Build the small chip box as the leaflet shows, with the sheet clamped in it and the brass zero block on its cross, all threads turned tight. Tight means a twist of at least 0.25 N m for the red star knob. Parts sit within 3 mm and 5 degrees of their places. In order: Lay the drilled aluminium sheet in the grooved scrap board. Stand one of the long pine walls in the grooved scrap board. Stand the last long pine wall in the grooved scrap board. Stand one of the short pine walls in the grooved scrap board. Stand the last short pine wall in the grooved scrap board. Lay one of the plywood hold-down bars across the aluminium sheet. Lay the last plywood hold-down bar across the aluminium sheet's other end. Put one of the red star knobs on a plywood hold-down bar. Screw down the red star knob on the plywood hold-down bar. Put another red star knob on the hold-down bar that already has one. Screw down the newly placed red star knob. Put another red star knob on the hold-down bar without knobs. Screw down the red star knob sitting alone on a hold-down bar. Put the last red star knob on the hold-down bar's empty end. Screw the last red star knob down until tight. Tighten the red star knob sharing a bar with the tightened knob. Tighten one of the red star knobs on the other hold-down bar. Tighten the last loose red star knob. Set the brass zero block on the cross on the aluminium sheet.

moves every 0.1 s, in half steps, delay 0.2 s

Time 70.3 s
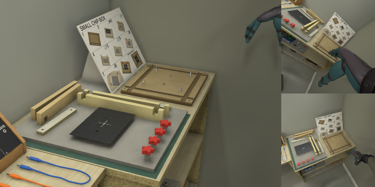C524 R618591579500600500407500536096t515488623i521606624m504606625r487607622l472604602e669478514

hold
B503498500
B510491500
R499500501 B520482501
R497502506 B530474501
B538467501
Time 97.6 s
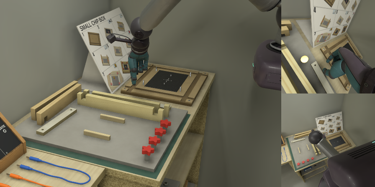C524 R501634579501599486497514599010t515528624i516564625m506543574r490540566l479539559e548514519

R476504425518544497500
R487502451512530497500
R494502474
hold
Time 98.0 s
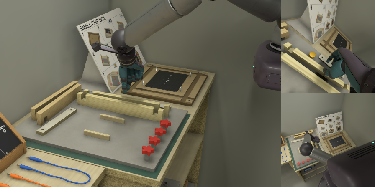C524 R495635563500600499529501596012t515527624i515566625m506543575r490540567l478539560e549529497

hold
hold
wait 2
R503498501
R503498503
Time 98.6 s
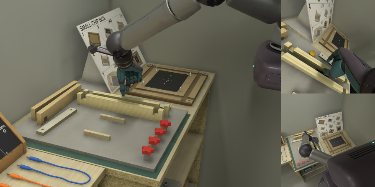C524 R495636561500600500533500594012t515527624i515566625m506543575r490540567l478539560e549532495

hold
hold
R503498503
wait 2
R503512501
R504528500
R504538499
R504536500t499504500i500496500
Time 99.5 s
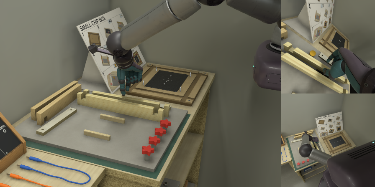C524 R495636562500600500533500594012t515527624i515566625m506543575r490540567l478539560e549532495

R504524500
R503512501t500504500
Rt500504500i500496500
Ri500496500
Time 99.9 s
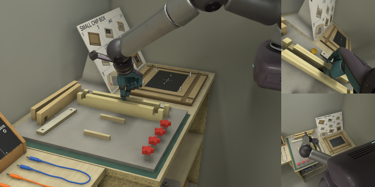C524 R495642561501600500533500594008t515530624i515564625m506543575r490540567l478539560e547536495

Rt501500500i500499500
Rt501505498i501495498m500500499r500500498l501500499
Rt501510497i501491497m500500497r500500497l501500497
R503496501t501513496i502489496
R503476501m500500497r500500497l501500497
